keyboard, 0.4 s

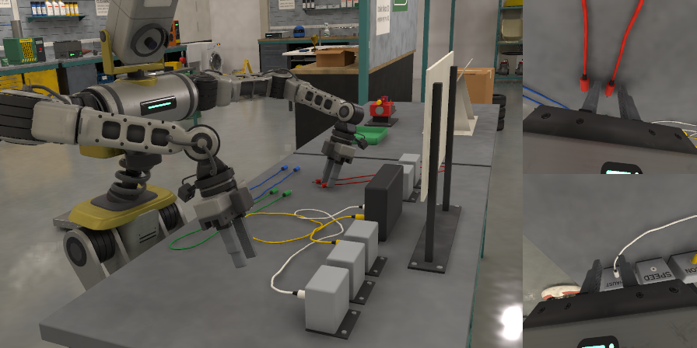R -46 395 838, 31 94 -15, 41 0 91, 30. L 174 474 1482, -33 94 -11, 30 0 -95, 31. Base. Camera 491, -1 29 96, 100 4 0

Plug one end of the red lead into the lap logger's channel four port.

L> f1 x31
